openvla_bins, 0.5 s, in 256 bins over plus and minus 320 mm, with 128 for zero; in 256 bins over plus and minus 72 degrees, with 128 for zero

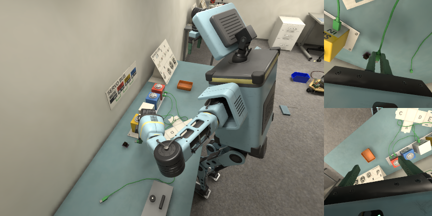R 218 -397 1110, 0 72 69, -62 54 -57, 110. L -126 188 964, -26 72 64, 6 68 -73, 14. Base. Camera 914, 0 -73 -69

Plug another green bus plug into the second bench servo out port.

128 128 128 128 128 128 255 156 96 165 128 148 147 0 128 128 128
